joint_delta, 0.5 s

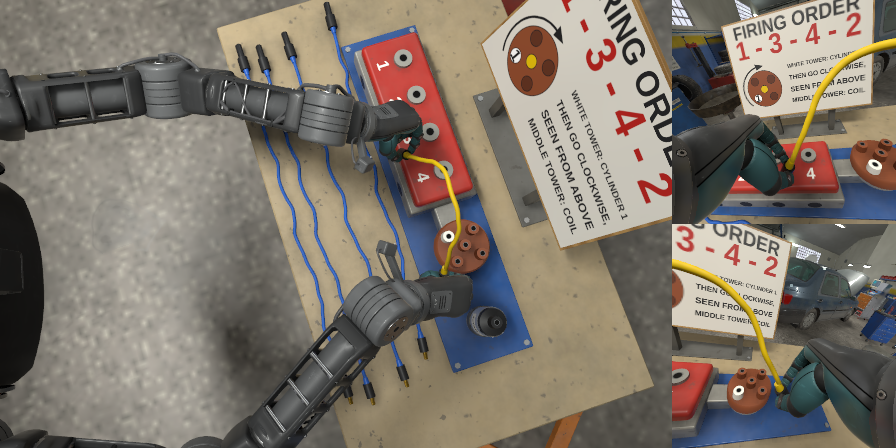R joints 83 20 -70 64 -130 67 -116, 762 -86 1038, 14 27 -95, 96 -25 7, 2, tips 12 36 124, 15 62 125, 7 45 63, -10 43 56. L joints 60 14 -34 78 18 -87 64, 732 138 1032, 19 -30 -93, -86 -50 -2, 4, tips 14 -34 124, 17 -60 125, 7 -45 62, -10 -44 55. Torso joints 299. Base. Camera 572 -111 1956, 2 15 -99, 99 -13 0

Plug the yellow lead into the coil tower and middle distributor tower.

R456552575442545361538498t505527488i505474488m500500500r500500500 L523364491352408657662496t506474490i503527487m500500500r500500500 B500500500
